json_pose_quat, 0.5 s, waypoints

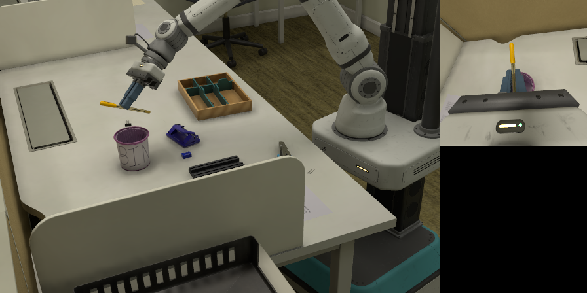R 698 -256 182, 78 9 -62, -5 -98 -21, 7. Base. Camera 1335 1058 870, -50 -70 -50, -80 60 -5
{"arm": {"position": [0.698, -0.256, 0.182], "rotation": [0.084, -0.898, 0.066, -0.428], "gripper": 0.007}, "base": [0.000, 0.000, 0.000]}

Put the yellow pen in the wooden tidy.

{"arm": {"position": [0.567, -0.309, 0.181], "rotation": [-0.013, -0.839, 0.329, -0.432], "gripper": 0.000}}
